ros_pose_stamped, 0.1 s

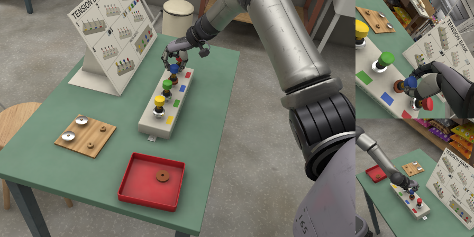R 274 -638 117, 0 0 -100, 94 -34 0, 22, tips 13 21 104, 20 55 105, 5 56 105, -8 34 53. Base. Camera 399 200 724, -13 -70 -70, -99 9 10
pose: {position: {x: 0.2735, y: -0.6379, z: 0.1167}, orientation: {x: -0.819, y: -0.574, z: 0.000, w: 0.001}}
gripper: {position: 0.0222}
thumb: {thumb_x: 0.0130, thumb_y: 0.0209, thumb_z: 0.1039}
index: {index_x: 0.0199, index_y: 0.0552, index_z: 0.1051}
middle: {middle_x: 0.0054, middle_y: 0.0562, middle_z: 0.1045}
ring: {ring_x: -0.0081, ring_y: 0.0341, ring_z: 0.0534}
base: {forward: 0.0000, left: 0.0000, turn_left: 0.000}

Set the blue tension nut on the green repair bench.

pose: {position: {x: 0.2691, y: -0.6337, z: 0.1354}, orientation: {x: -0.819, y: -0.574, z: 0.000, w: 0.001}}
gripper: {position: 0.0072}
thumb: {thumb_x: 0.0139, thumb_y: 0.0326, thumb_z: 0.1020}
index: {index_x: 0.0189, index_y: 0.0501, index_z: 0.1040}
middle: {middle_x: 0.0053, middle_y: 0.0507, middle_z: 0.1033}
ring: {ring_x: -0.0082, ring_y: 0.0341, ring_z: 0.0514}
base: {forward: 0.0001, left: 0.0001, turn_left: 0.000}
